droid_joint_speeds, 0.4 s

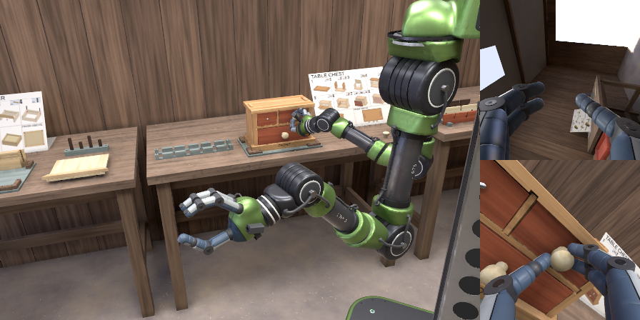R joints 7 -6 120 -14 -54 64, 587 -401 955, 65 -76 0, -50 -43 75, 20, tips 0 -18 145, 12 18 146, -12 20 147. L joints 55 0 135 1 -71 0, 390 664 1114, 56 79 25, 15 21 -97, 40, tips 0 29 145, 12 -28 147, -12 -28 147. Torso joints 540. Base. Camera 28 1109 1489, 45 -79 -41, -88 -47 -5

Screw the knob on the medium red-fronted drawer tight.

[0.01, -0.01, 0.00, 0.02, 0.02, 0.00, 0.96, 0.000, -0.020, 0.008, 0.000, 0.013, 0.004, 0.000, 0.017, 0.007, 0.00, 0.00, 0.00, 0.00, 0.00, 0.00, 0.68, 0.000, 0.000, 0.000, 0.000, 0.000, 0.000, 0.000, 0.000, 0.000, 0.000, 0.000, 0.000, 0.000]
